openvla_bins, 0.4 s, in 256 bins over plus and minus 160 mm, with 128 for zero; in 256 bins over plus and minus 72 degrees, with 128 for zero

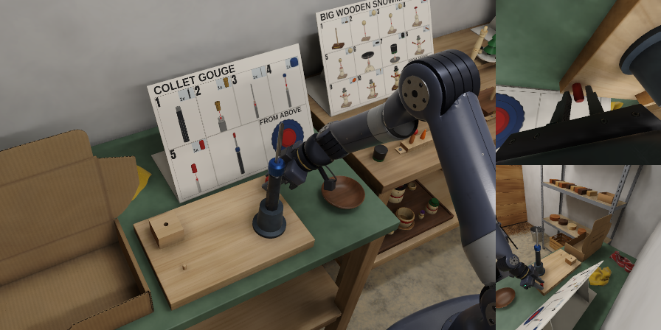R 54 39 1226, -63 42 65, -26 67 -69, 30. Camera 959, 4 -69 -72

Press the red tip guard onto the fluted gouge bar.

128 128 128 128 128 128 1
